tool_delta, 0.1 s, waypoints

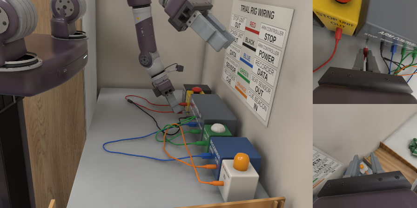R 136 95 573, 70 57 -43, -53 -1 -85, 34. L 104 438 1021, 52 84 -18, 10 -27 -96, 13. Base. Camera 483, 2 38 92, 100 -6 0

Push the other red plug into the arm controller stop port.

R500500500501500500500 L507500504500501500487
